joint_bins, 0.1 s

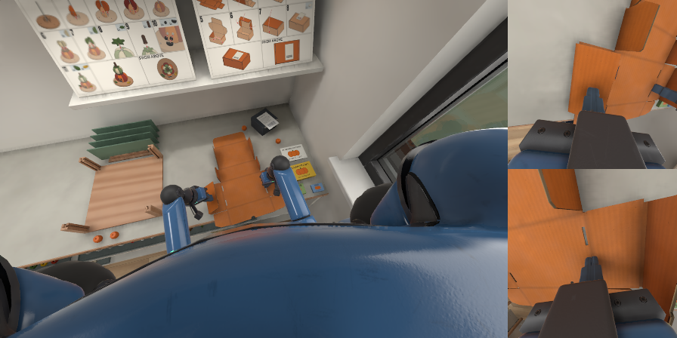R joints -5 -9 108 10 -95 2, 386 -151 16, 5 18 -98, 7 -98 -17, 0. L joints 1 -15 116 24 -93 8, 368 133 52, 14 -40 -90, 7 -91 42, 0. Torso joints 724. Base. Camera 88 -14 830, 44 -11 -89, -23 -97 0

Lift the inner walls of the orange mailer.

127 128 139 128 118 130 14 127 129 140 128 117 133 0 128 128 128 128
